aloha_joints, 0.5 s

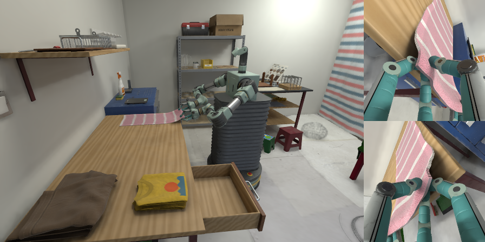R joints 61 33 -95 127 21 -107 -55, 544 -86 814, 94 11 -33, -33 -4 -94, 0, tips 0 -12 145, 5 3 143, -5 3 143. L joints 60 34 -95 127 21 -107 -55, 543 92 811, 94 -10 -33, 33 -4 94, 1, tips 0 16 144, 5 -1 142, -4 0 140. Torso joints 251. Base. Camera 666 1478 1379, -8 -92 -39, -100 9 -1
[1.050, 0.588, -1.655, 2.221, 0.359, -1.874, -0.958, 0.01, 0.000, 0.016, 0.144, 0.005, -0.001, 0.142, -0.004, 0.000, 0.140, 1.060, 0.577, -1.652, 2.218, 0.373, -1.869, -0.963, 0.00, 0.000, -0.012, 0.145, 0.005, 0.003, 0.143, -0.005, 0.003, 0.143, 0.251, 0.000, 0.000, 0.000]

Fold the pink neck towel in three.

[1.174, 0.608, -1.523, 2.325, 0.673, -1.961, -1.018, 0.07, 0.000, -0.003, 0.133, -0.016, 0.009, 0.125, 0.015, 0.009, 0.126, 1.173, 0.568, -1.502, 2.319, 0.703, -2.002, -1.004, 0.00, 0.000, -0.003, 0.141, -0.003, -0.002, 0.138, 0.004, -0.003, 0.137, 0.251, 0.000, 0.000, 0.000]
